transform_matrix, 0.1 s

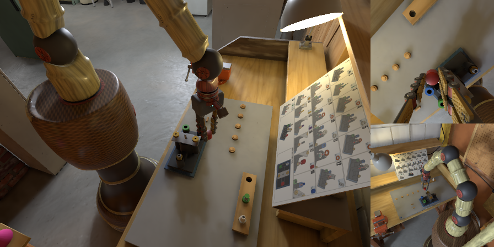R 440 -344 945, 1 -1 -100, -99 -17 -1, 30. Base. Camera 244 -775 1522, 17 65 -74, 94 -34 -8
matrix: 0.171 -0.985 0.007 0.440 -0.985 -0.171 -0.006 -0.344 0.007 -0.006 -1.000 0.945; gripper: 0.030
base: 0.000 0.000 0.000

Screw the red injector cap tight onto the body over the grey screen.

matrix: 0.248 -0.969 -0.003 0.392 -0.969 -0.248 0.001 -0.350 -0.002 0.002 -1.000 0.956; gripper: 0.024
